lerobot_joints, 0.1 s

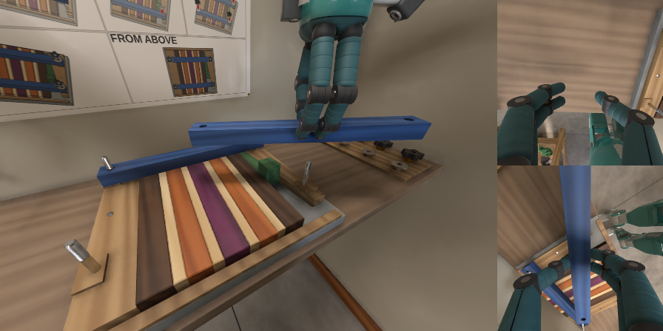R joints 78 67 -57 125 -85 94 98, 360 -185 140, -3 2 -100, -92 38 3, 24, tips 0 -21 145, 12 20 146, -12 20 147. L joints 124 84 -121 127 -77 63 -28, 363 276 131, 1 -1 -100, 10 -99 1, 44, tips 0 31 145, 12 -30 147, -12 -30 146. Torso joints 478. Base. Head -22 33. Camera 191 -33 211, 78 -31 -55, -37 -93 0
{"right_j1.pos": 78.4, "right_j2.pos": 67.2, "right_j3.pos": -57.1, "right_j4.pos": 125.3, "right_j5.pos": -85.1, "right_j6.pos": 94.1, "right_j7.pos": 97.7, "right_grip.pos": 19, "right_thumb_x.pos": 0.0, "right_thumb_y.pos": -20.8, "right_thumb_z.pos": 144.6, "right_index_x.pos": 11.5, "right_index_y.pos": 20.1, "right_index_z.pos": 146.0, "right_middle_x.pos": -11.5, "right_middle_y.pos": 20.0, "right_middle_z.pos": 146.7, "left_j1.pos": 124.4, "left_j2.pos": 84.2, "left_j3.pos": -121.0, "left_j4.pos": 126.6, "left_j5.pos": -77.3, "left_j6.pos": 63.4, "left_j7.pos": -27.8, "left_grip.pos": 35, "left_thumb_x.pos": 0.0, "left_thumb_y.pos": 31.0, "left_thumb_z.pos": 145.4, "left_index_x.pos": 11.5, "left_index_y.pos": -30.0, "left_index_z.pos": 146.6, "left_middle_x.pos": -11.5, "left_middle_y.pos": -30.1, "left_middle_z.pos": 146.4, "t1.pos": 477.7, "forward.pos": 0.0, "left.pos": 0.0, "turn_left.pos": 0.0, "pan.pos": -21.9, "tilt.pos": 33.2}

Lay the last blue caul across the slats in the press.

{"right_j1.pos": 81.5, "right_j2.pos": 58.6, "right_j3.pos": -58.7, "right_j4.pos": 126.3, "right_j5.pos": -86.0, "right_j6.pos": 95.9, "right_j7.pos": 94.8, "right_grip.pos": 7, "right_thumb_x.pos": 0.0, "right_thumb_y.pos": 3.2, "right_thumb_z.pos": 133.6, "right_index_x.pos": 11.5, "right_index_y.pos": 1.6, "right_index_z.pos": 139.0, "right_middle_x.pos": -11.5, "right_middle_y.pos": 0.0, "right_middle_z.pos": 138.7, "left_j1.pos": 124.5, "left_j2.pos": 84.3, "left_j3.pos": -121.0, "left_j4.pos": 126.7, "left_j5.pos": -77.3, "left_j6.pos": 63.3, "left_j7.pos": -27.8, "left_grip.pos": 35, "left_thumb_x.pos": 0.0, "left_thumb_y.pos": 31.1, "left_thumb_z.pos": 145.3, "left_index_x.pos": 11.5, "left_index_y.pos": -29.6, "left_index_z.pos": 146.6, "left_middle_x.pos": -11.5, "left_middle_y.pos": -29.7, "left_middle_z.pos": 146.4, "t1.pos": 477.7, "forward.pos": 0.0, "left.pos": 0.1, "turn_left.pos": 0.0, "pan.pos": -21.9, "tilt.pos": 33.2}
